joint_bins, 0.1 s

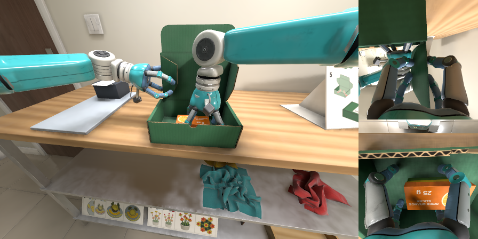R joints 75 11 -70 64 73 -85 17, 481 12 15, 1 1 -100, 65 76 1, 100, tips 0 -57 123, 57 0 123, 0 57 123, -57 0 123. L joints 44 45 -43 80 132 -51 -127, 533 123 125, 13 -95 -27, 73 27 -62, 42, tips 0 28 121, 20 0 121, 0 -27 121, -33 0 122. Torso joints 479. Base. Head 12 32. Camera 163 18 235, 83 18 -53, 21 -98 0

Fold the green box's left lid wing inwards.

128 128 128 128 128 128 128 203 128 128 128 128 128 128 128 128 128 128 128 128 128 127 128 127 128 128 127 63 128 127 128 127 128 127 128 130 128 130 128 128 128 128 128 128 128 128
